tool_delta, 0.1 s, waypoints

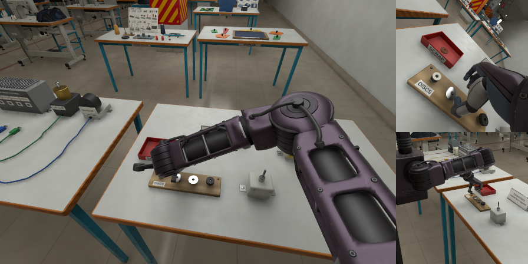R -70 477 343, 0 100 0, 9 0 100, 28, tips 13 11 90, 13 67 91, 5 37 62, -8 33 55, -18 33 50. Base. Camera 538, 0 67 74, 100 0 0

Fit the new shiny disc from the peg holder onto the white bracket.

R500501500500500498505t501496507i500507509m499501513r500500499l500500500 B500500500
